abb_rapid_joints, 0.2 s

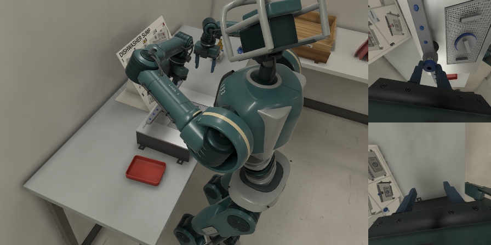R joints 81 75 -80 113 -91 93 -62, 398 -357 131, 0 0 -100, -98 -17 0, 68. L joints 108 -9 -104 81 -76 96 160, 405 -58 172, 9 33 -94, -97 25 0, 31. Torso joints 412. Base. Camera -138 725 913, 36 -62 -69, -84 -55 6
T_ROB_R: MoveAbsJ [81.5,75.1,-79.8,112.8,-91.1,92.8,-62.4], vmax, fine, tool0;
T_ROB_R: g_MoveTo 68.2;
T_ROB_L: MoveAbsJ [108.3,-8.6,-104.2,80.6,-75.8,96.1,160.1], vmax, fine, tool0;
T_ROB_L: g_MoveTo 30.6;
Set_torso [411.8];
Set_base [0.0,0.0,0.0];

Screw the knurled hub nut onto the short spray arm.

T_ROB_L: MoveAbsJ [107.6,-8.7,-104.7,80.7,-76.2,95.5,160.4], vmax, fine, tool0;
T_ROB_L: g_MoveTo 0.0;
Set_base [-0.1,0.0,0.0];
